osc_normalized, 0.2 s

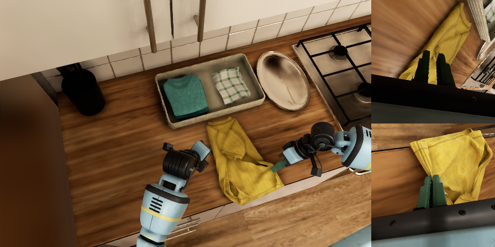R 563 -71 952, -10 52 -85, -14 84 53, 2. L 668 163 1004, 28 -51 -81, 39 -71 58, 14. Base. Camera 383 323 1944, 40 -13 -91, -29 -96 1

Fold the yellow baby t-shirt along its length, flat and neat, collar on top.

[0.000, 0.000, 0.000, 0.000, 0.000, 0.000, 0.96, -0.161, 0.036, 0.002, -0.014, -0.005, -0.058, 0.69, 0.000, 0.000, 0.000]
